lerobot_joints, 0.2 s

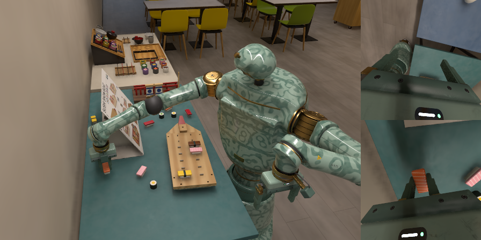R joints 84 32 -62 40 101 -108 -29, 654 -391 816, 0 0 -100, -93 38 0, 28. L joints 121 65 -88 116 152 -129 159, 439 304 1031, 0 0 -100, 87 -50 0, 110. Torso joints 239. Base. Camera 1033 485 1713, -57 -59 -57, -72 69 1
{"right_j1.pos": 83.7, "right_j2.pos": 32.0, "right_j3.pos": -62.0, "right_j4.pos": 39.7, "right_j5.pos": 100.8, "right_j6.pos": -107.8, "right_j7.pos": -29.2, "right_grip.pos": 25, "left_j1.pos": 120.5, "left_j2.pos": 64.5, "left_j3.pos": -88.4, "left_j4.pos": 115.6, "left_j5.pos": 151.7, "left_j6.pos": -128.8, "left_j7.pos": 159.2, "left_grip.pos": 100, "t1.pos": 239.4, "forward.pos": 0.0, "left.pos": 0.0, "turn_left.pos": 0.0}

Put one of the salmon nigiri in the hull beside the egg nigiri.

{"right_j1.pos": 84.1, "right_j2.pos": 36.5, "right_j3.pos": -64.5, "right_j4.pos": 57.7, "right_j5.pos": 108.8, "right_j6.pos": -115.5, "right_j7.pos": -19.3, "right_grip.pos": 20, "left_j1.pos": 120.8, "left_j2.pos": 64.5, "left_j3.pos": -88.4, "left_j4.pos": 115.6, "left_j5.pos": 151.9, "left_j6.pos": -129.0, "left_j7.pos": 159.3, "left_grip.pos": 100, "t1.pos": 238.4, "forward.pos": 0.0, "left.pos": -0.1, "turn_left.pos": 0.0}
